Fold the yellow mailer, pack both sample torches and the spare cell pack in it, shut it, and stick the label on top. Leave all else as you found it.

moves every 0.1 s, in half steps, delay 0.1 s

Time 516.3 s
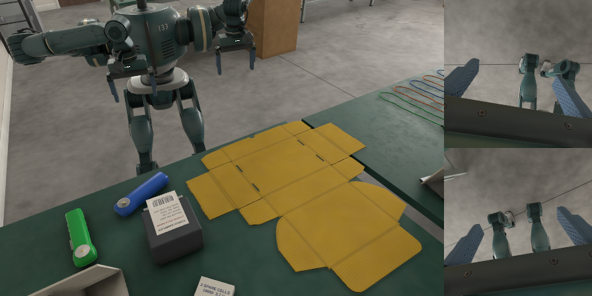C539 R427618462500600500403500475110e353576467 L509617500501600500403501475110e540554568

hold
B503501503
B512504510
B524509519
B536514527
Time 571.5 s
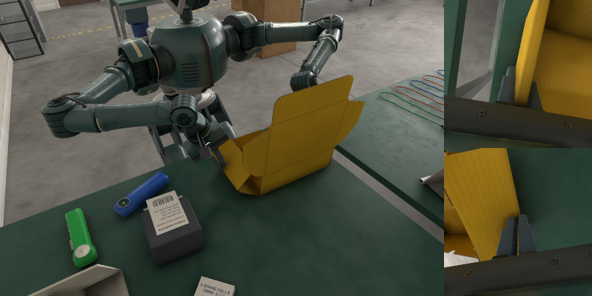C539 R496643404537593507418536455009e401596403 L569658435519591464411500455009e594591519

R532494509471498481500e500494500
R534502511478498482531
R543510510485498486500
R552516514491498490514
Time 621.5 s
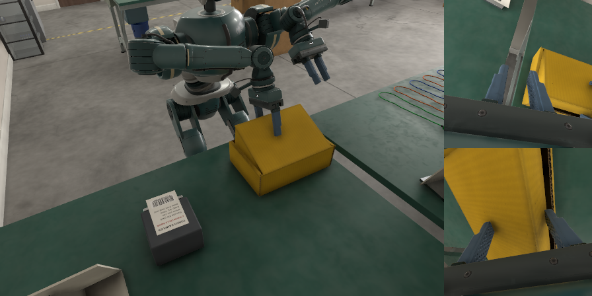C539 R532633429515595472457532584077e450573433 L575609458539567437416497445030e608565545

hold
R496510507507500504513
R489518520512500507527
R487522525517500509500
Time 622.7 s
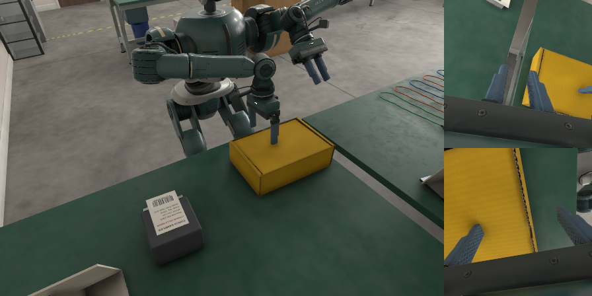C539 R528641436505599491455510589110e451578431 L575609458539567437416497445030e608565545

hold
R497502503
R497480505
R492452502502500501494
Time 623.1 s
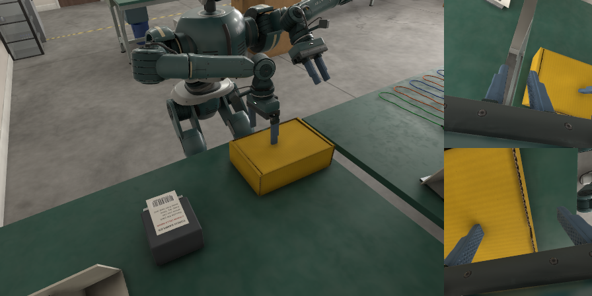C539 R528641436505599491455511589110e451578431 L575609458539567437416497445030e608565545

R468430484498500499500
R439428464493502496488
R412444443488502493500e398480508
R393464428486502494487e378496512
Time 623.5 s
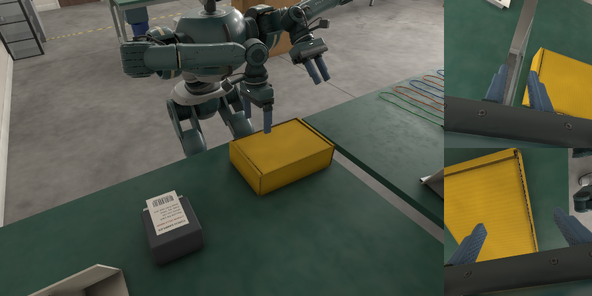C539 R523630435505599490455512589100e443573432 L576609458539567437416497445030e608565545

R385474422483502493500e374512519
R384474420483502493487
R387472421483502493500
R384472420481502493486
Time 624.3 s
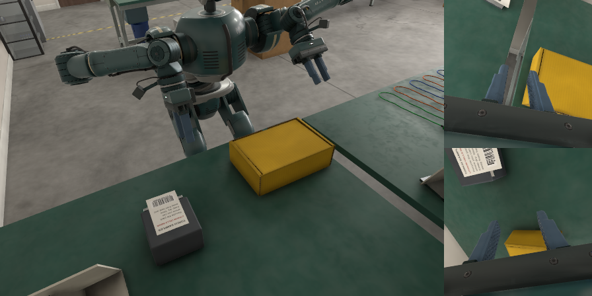C539 R471615399517592464462540583051e393584446 L575609458539567437416497446030e608565545

R421530440469502486500
R454566459462502484500
R482568480466500485500
R498552494476500489500
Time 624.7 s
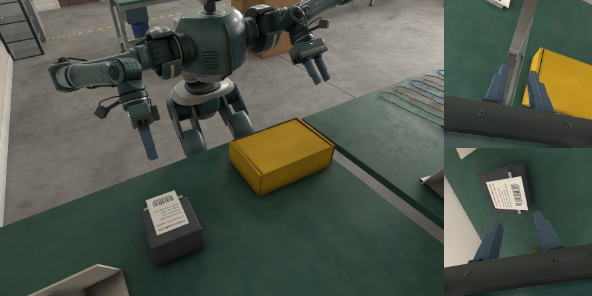C539 R454619386524581447467558574046e379596458 L575609458539567437416497446030e608565545

R504528499
R502510501498500499500
hold
hold
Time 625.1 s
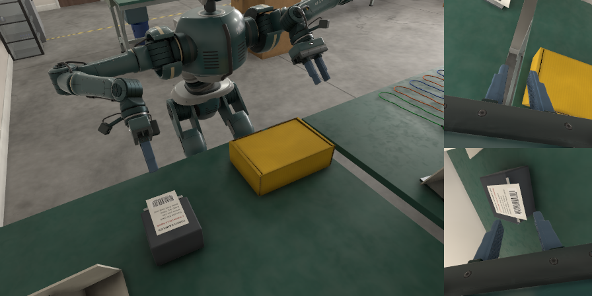C539 R452628385529571436471571565046e376600463 L575609458539567437416497445030e608565545

R504526486
R508548472500500500497
R511548466
R512536463500500500497
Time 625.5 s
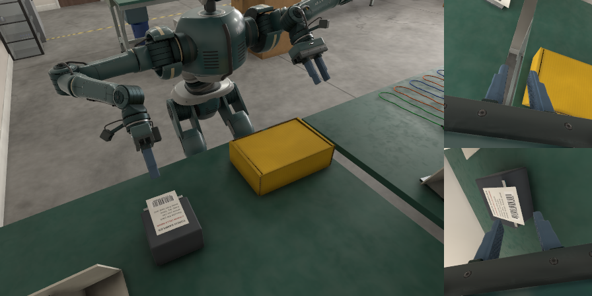C539 R453633382529571436471570565043e377599461 L575609458539567437416497445030e608565545

R514524464
R514514469
R509506481
hold
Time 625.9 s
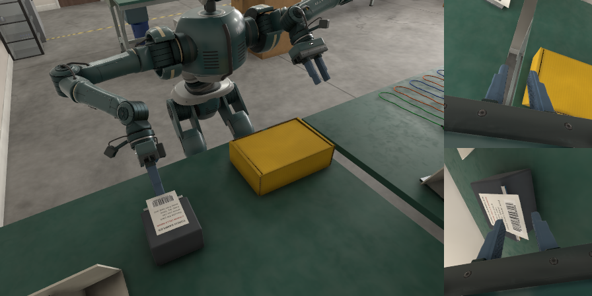C539 R456639374529571436471570565040e381598456 L575609458539567437416497445030e608565545

R500500500
R500500500500500500460
R500500500
hold
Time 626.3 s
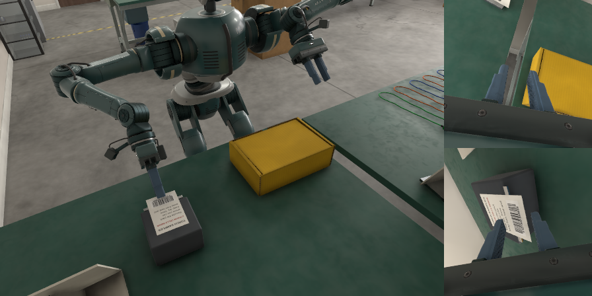C539 R457639373529571436471570565039e382597455 L575609458539567437416497445030e608565545

hold
hold
R502498493498500499500
hold
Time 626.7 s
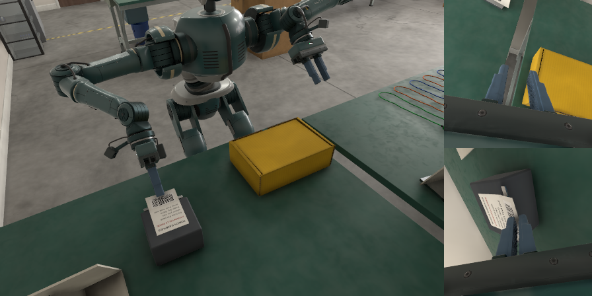C539 R456639374529571436471570565005e381597455 L575609459539567437416497446030e608565545

hold
hold
R497494505
R495476510
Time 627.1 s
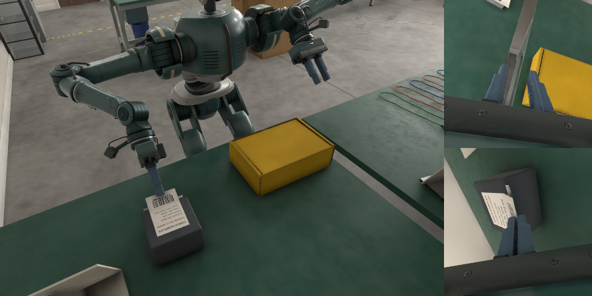C539 R457638373529570435471571564002e381598455 L575609458539567437416497445030e608565545

R491458519
R490442522
R492426521
R490414522
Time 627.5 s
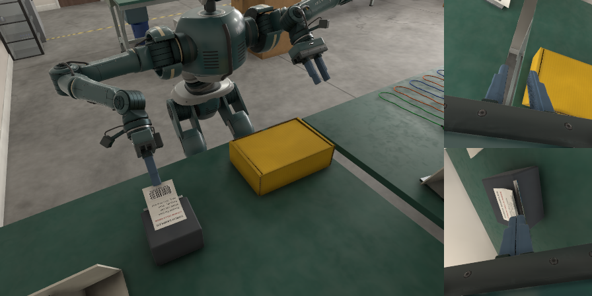C539 R455631376529570435471571564000e379597458 L575609458539567437416497445030e608565545

R489424520
R494448514
R498474507
hold
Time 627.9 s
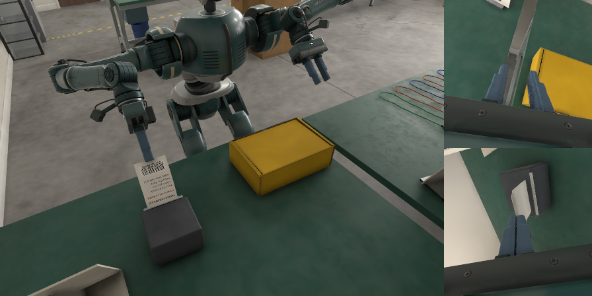C539 R453614381529571436471571565000e379596459 L575609458539567437416497445030e608565545

hold
hold
R517488509498500501500
R540480523496500499500
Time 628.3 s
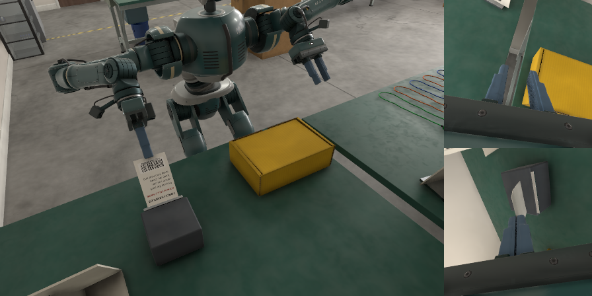C539 R453613381529571436471571565000e379596459 L575609458539567437416497445030e608565545

R570486539495500497500e519476480
R593502552494498495500e529468470
R600504556491498497500
R603508559491498497500
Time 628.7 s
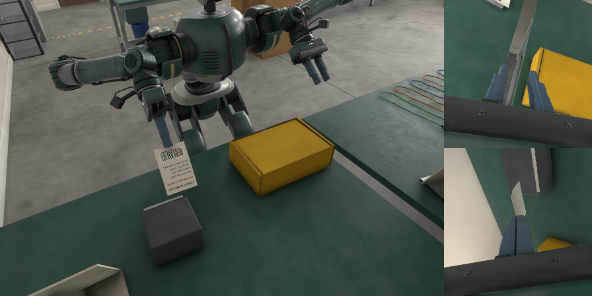C539 R467610389531568433472574562000e383592454 L575609458539567437416497445030e608565545

R601508557493498496500
R601508557493498496500
R603506557493498496500e589454450
R603506557492498494500e601454455
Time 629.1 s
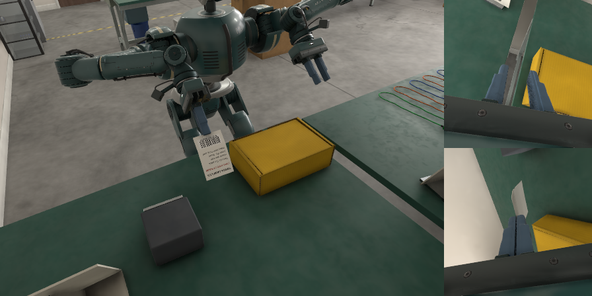C539 R490612402533562429473578556000e397584443 L575609458539567437416497445030e608565545

R601506557492498494500
R603506559493498496500
R603506557493498496500
R600506556493498496500e630476488
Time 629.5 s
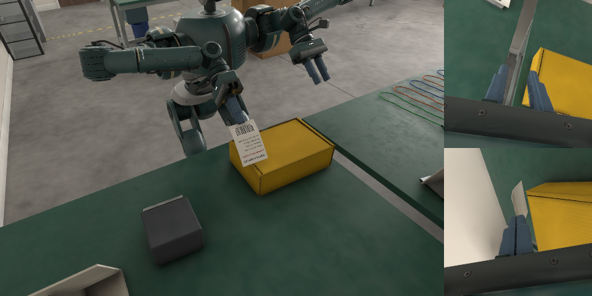C539 R513613414536556426475583551000e421575434 L575609458539567437416497445030e608565545

R595506553493498496500
R585510548493498496500
R555526531
R527538515
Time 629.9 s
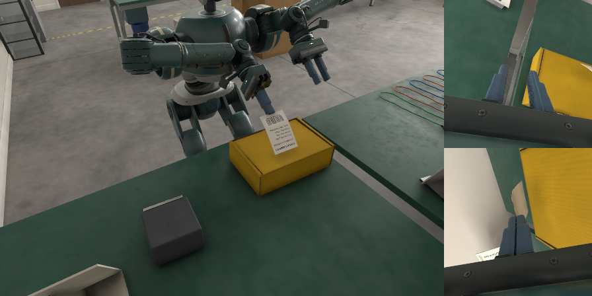C539 R534615426538551423477586546000e448572433 L575609458539567437416497445030e608565545

R508544506
R500544506
R495540510
R491536513
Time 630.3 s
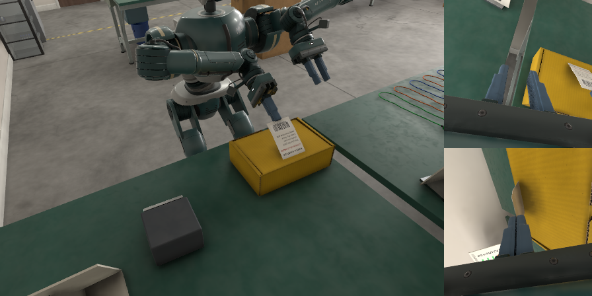C539 R537624428538551423478586545000e455577432 L575609458539567437416497445030e608565545

R491534513
R494534514
R495532512e515508502
R495528510500500500517e513506502
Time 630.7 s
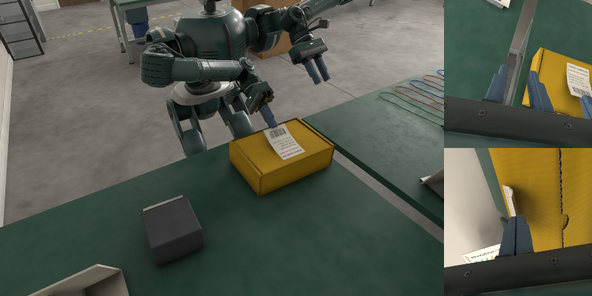C539 R536632431539550423478586545000e457581431 L575609458539567437416497445030e608565545

R495516506e506508500
hold
hold
R499500504
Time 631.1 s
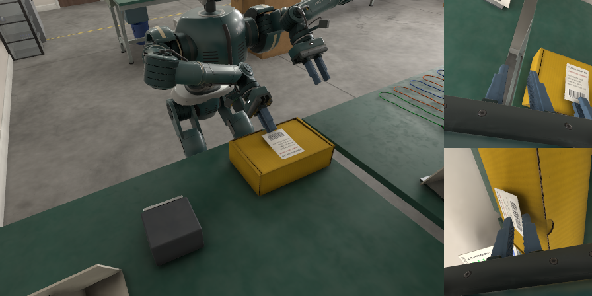C539 R535636433539550423478586545014e458582431 L575609458539567437416497445030e608565545

R493498517
R484494532
R482488537503500503500
R483480532510500505500
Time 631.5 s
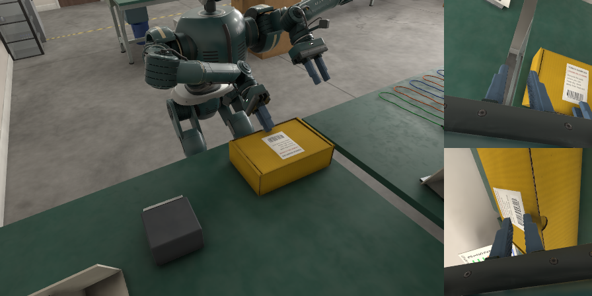C539 R534635435539550423478586545017e459582431 L575609458539567437416497445030e608565545

R488472522519502509500
R495466510522502512500
R499476502516500510500
hold
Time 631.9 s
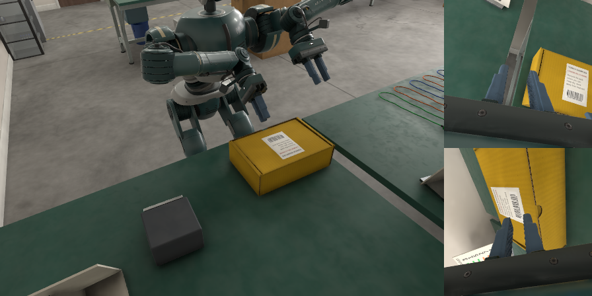C539 R530629442535562429473579555017e456578432 L575609458539567437416497445030e608565545

R502500499502500499500
hold
R501500496502500499496
R510502478507500504500
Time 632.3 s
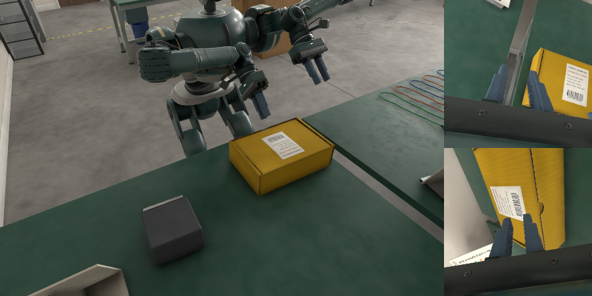C539 R531628442534565432471576558017e455577432 L575609458539567437416497445030e608565545

R524506455517500509495
R537508428525498513500
R544510411532498516494
R546516409531498514500
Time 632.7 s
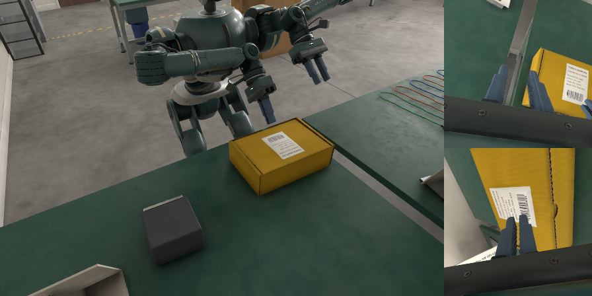C539 R534629435531572438468569564006e453579431 L575609458539567437416497445030e608565545

R545522413525498513500
R534528433515500508500
R523532458
R512538478
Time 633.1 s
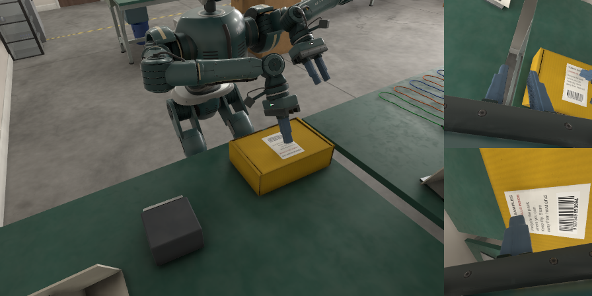C539 R544634414522587456461550577000e457584430 L575609458539567437416497445030e608565545

R506540492
R502528499
R501522502
R499502502
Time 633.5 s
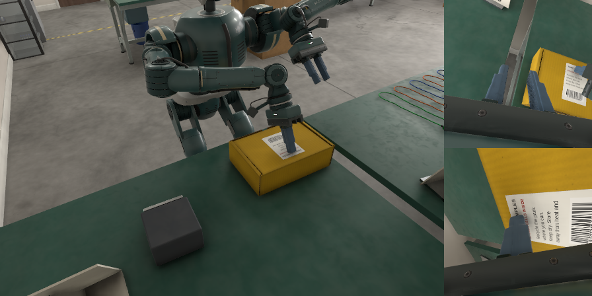C539 R546638411523586454462551577000e458587430 L575609459539567437416497445030e608565545

R497482509
R483480534
R471490555e481482499
R479520540
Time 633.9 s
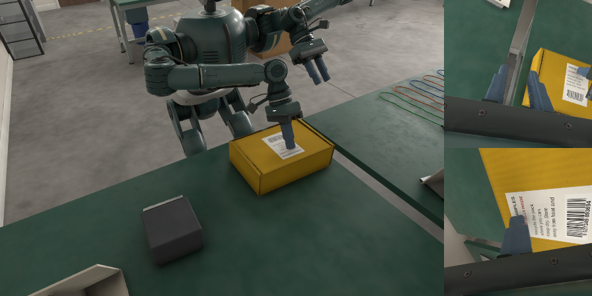C539 R544636414523587455461550577000e457586430 L576609458539567437416497445030e608565545

R493540517
R499532504
R499520502
R499500502
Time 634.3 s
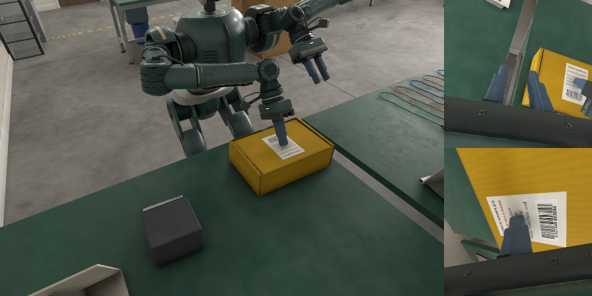C539 R542638419524586454462552577000e455586430 L575609459539567437416497445030e608565545

R495480510
R483478534
R472490554
R479520540
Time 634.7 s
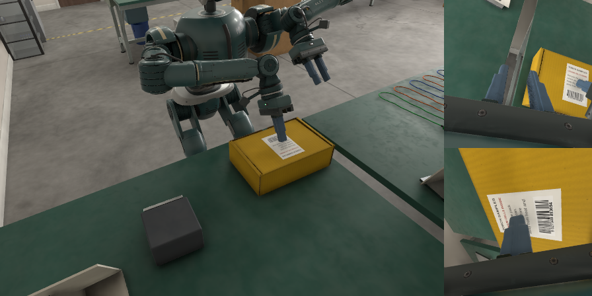C539 R540636423523586455461550577000e454584430 L575609458539567437416497445030e608565545

R492538515
R499532502
R500516500
R501494502
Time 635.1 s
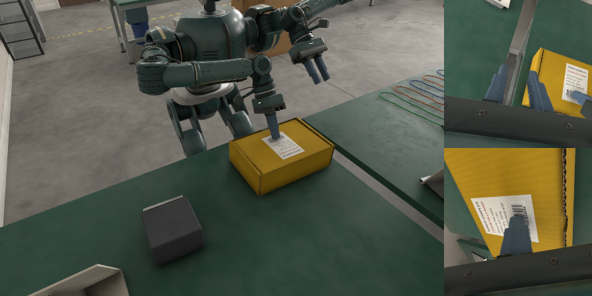C539 R537639428523586454462552577000e453585429 L575609458539567437416497445030e608565545

R497468505503498503515
R493442512502500501500
R487432525504500501529
R484438530505500503500e493460511
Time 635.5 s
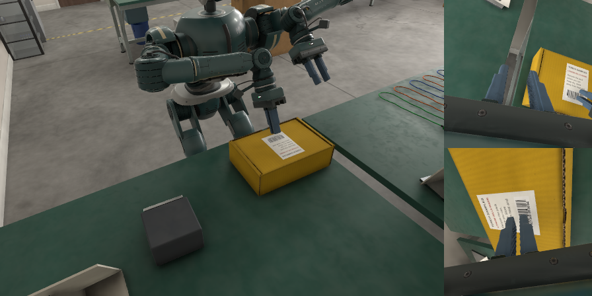C539 R536632430522587456461550577012e453582430 L575609458539567437416497445030e608565545

R484444532506500505527
R485446534507500504500
R483446532507500502521
R483454528505500503500
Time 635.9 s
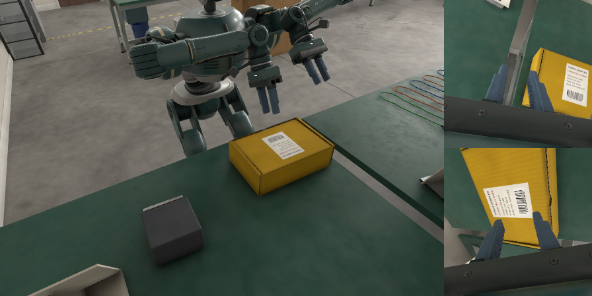C539 R533619437521589460459545580047e451574432 L575609458539567437416497445030e608565545

R488464522
R495480512
R499494504
hold
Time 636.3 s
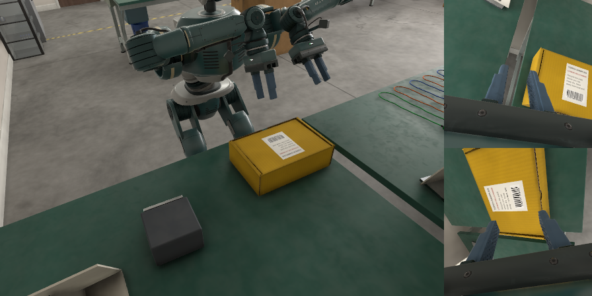C539 R530611442520590462459543580060e450570434 L575609458539567437416497445030e608565545

R500500500
hold
hold
hold
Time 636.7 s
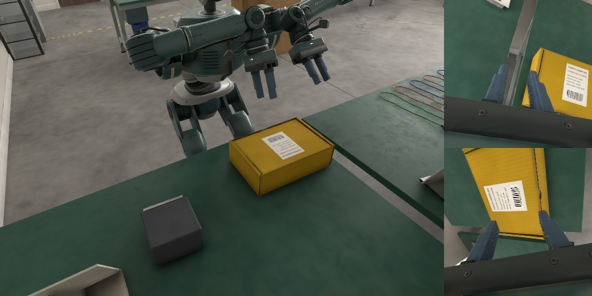C539 R530611442520590462459543581060e450570434 L575609458539567437416497445030e608565545

hold
hold
hold
hold
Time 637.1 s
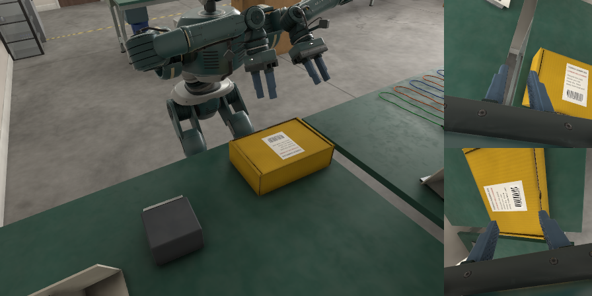C539 R530611442520590462459543581060e450570434 L575609458539567437416497445030e608565545

done
